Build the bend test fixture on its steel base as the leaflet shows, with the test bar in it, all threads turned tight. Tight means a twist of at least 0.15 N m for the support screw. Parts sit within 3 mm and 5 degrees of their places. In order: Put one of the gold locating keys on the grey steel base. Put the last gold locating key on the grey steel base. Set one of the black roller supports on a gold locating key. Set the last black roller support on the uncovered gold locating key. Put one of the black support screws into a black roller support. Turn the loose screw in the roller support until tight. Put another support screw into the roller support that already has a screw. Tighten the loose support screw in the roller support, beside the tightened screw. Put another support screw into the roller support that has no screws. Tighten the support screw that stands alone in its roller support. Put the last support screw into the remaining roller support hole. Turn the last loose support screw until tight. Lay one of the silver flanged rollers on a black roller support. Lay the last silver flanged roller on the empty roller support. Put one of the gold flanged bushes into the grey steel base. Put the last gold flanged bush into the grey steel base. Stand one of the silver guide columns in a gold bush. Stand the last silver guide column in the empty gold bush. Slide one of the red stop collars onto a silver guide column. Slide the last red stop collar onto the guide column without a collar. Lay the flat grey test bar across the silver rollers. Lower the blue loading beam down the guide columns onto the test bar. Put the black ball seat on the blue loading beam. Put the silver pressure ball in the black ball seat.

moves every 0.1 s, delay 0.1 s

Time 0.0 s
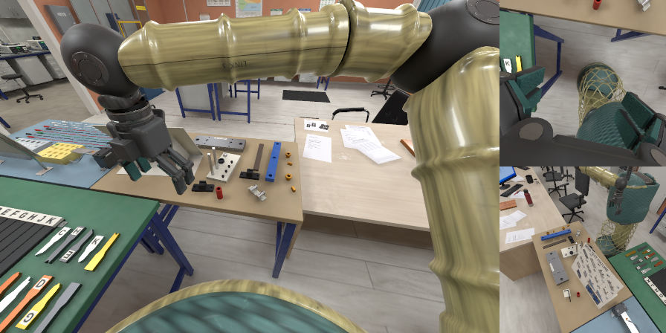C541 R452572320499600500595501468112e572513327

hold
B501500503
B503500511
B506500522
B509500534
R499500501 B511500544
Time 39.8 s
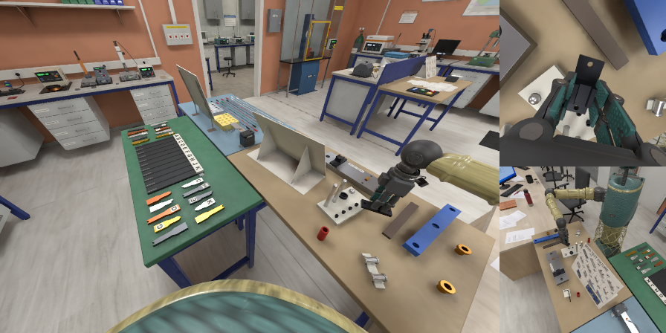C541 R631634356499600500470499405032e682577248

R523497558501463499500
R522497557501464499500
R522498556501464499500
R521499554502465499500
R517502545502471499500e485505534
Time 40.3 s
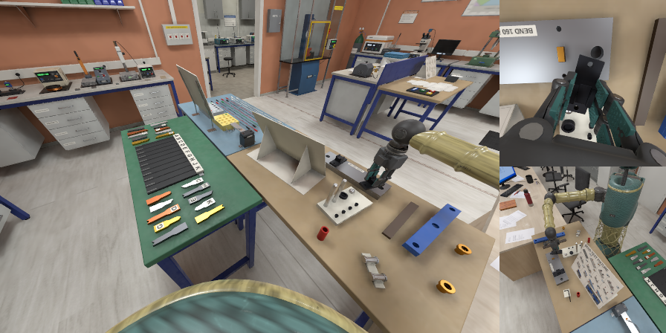C541 R642635384499600499532499405032e676577267

R512503532501479499500e488507525
R507501516501489499500e494503512
Re498498504
hold
R499498499
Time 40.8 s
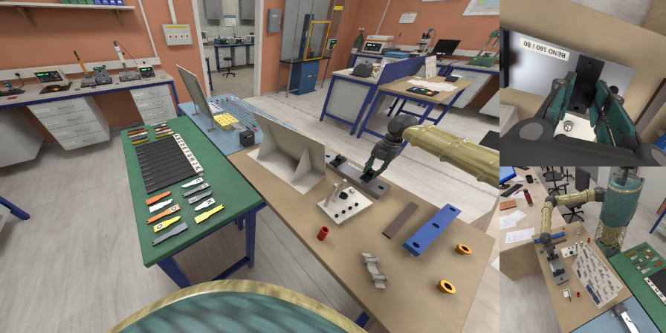C541 R647635395500600500555500417032e671577278

hold
hold
R499499500
R499501500
R499502500
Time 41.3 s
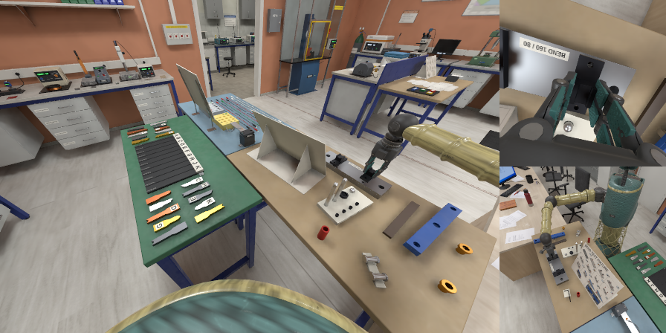C541 R647636395500600500555500417032e671577278

R499502500
R499503500
R499503500
R499503500
R499503500
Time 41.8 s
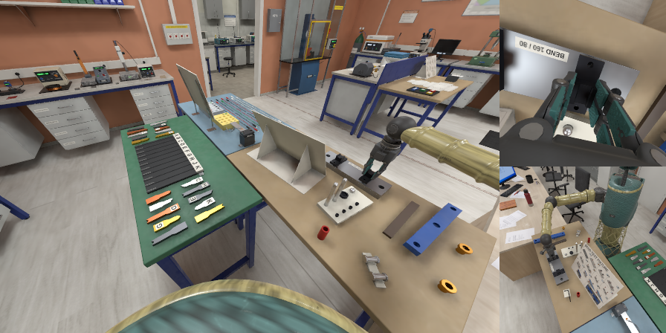C541 R647638396500600500555500417032e671578278

R499502500
hold
hold
R499500500500499500518
hold
hold
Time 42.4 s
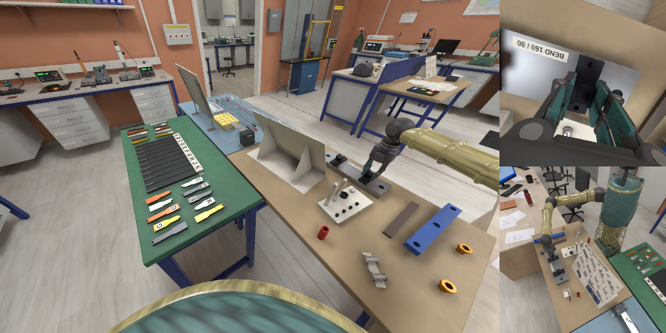C541 R647640396500600500556500417033e671578278

R500500499
hold
hold
hold
R499486500
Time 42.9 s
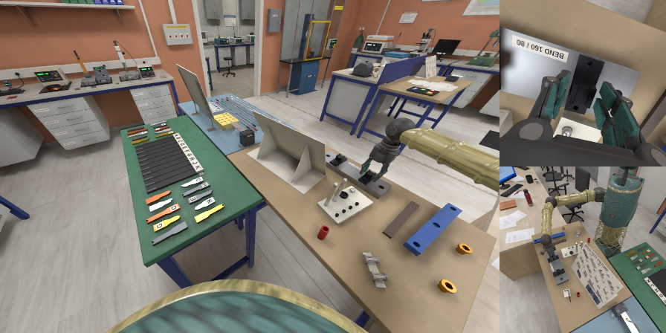C541 R647640396500600500556500417050e671578278

R498473498500501500497
R492471492
R485480484500501499500
R476492472500503500500e509498482
R468501462500504500500e512503475
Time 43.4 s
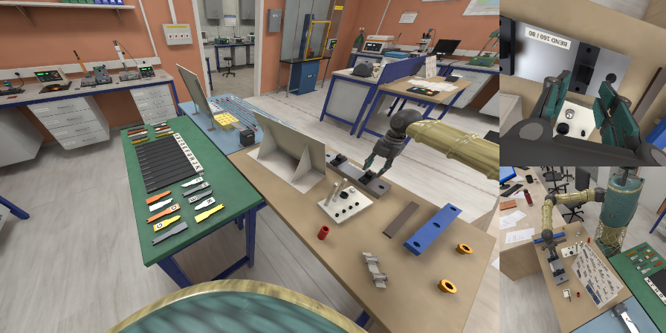C541 R641629388500600500553500415047e673574273

R464507457500504500500e511504476
R462509457499504501500e510504476
R463512457499504501500e508504479
R465514459499503501500e507507482
R473514468499503501500
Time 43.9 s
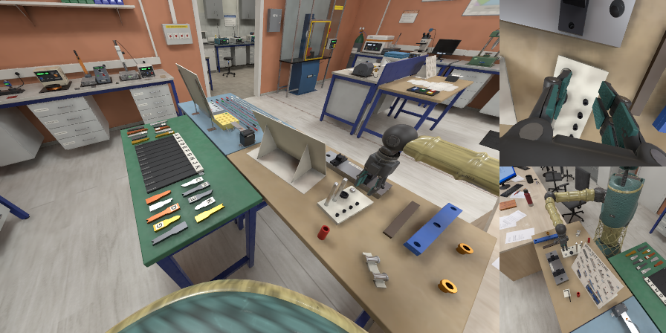C541 R621635365501600501547500412047e679577260

R481516479
R490512490
hold
hold
hold
